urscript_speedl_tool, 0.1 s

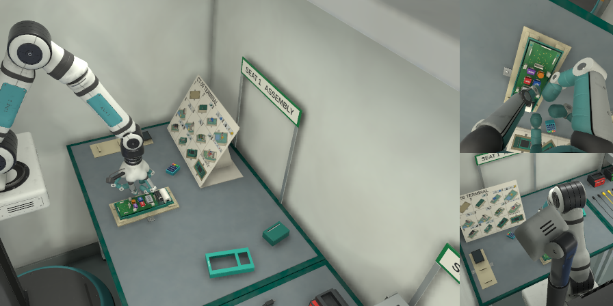R -261 1093 1068, -2 100 0, 9 0 100, 20, tips 0 0 147, 26 -8 109, 16 22 109, -16 22 109, -26 -8 108. Base. Camera 1182, 5 64 77, 100 -7 0

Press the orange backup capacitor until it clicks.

speedl(in_tool([0.027, 0.011, 0.031, 0.02, -0.03, -1.25]), a=5)
rq_move(222)
set_thumb([0.000, 0.000, 0.000])
set_index([0.000, 0.000, 0.000])
set_middle([0.000, 0.000, 0.000])
set_ring([0.000, 0.000, 0.000])
set_little([0.000, 0.000, 0.000])
set_base([0.000, 0.000, 0.00])
